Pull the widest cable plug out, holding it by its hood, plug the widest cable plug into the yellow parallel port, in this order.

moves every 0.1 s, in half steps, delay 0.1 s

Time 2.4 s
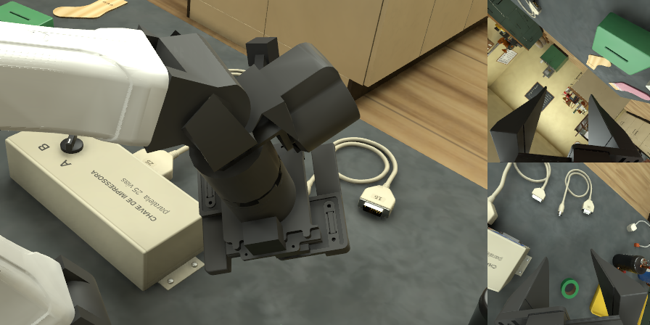C539 R523614382539583541592462490075 L430612503582537543444550566075

hold
R499500503499496498500
R494502507497490499500
R489502514494478496500
R482500523489464494500
R468496532483448490500
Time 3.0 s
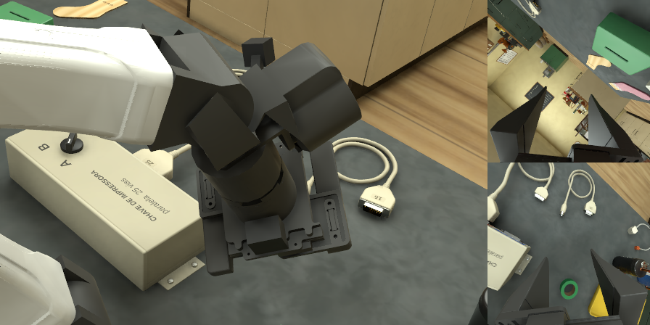C539 R522614384537583542592461496075 L430612503582537543444550566075

R456496539479432487500
R447496543476420484500
R443498549473412483500
R443500549471410484500
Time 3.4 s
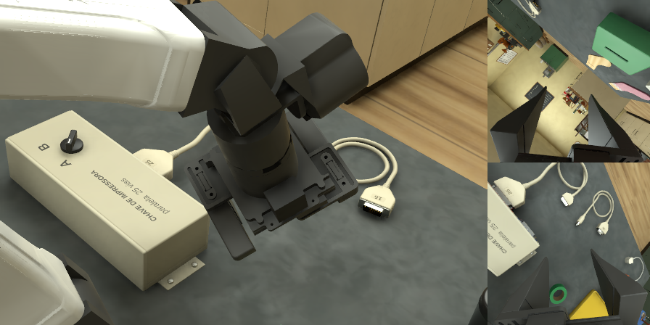C539 R515614390527586543582456537075 L430612503582537543444550566075

R445502548471410484500
R446504546470410482500
R446504546470410482500
R448506547469410483500
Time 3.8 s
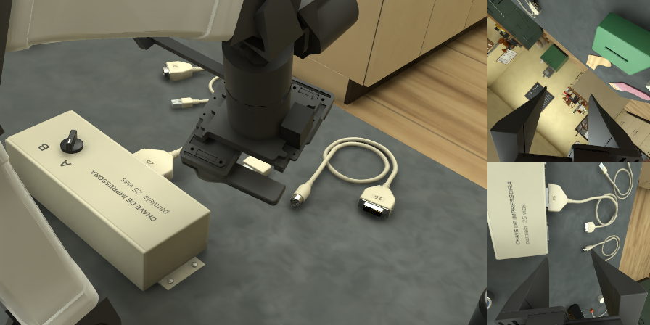C539 R505614400512592538541460582075 L430612503582537543444550566075

R448508547469410483500
R448514547469408483500
R448518547470408482500
R453520543473416483500
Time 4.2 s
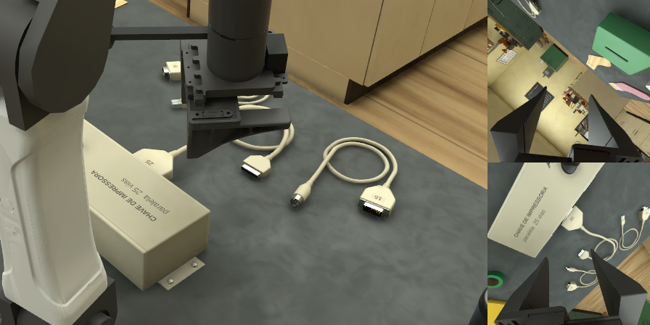C539 R495615410504597524483477596075 L430612503582537543444550566075

R459520536476428486500
R468520527480442489500
R478516520483456492500
R486512513489470494500
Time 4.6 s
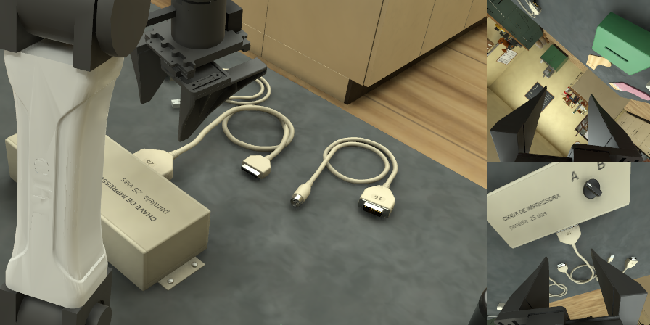C539 R488619417504599511438494578075 L430612503582537543444550566075

R490506507494482496500
hold
R500500500497496499500
hold
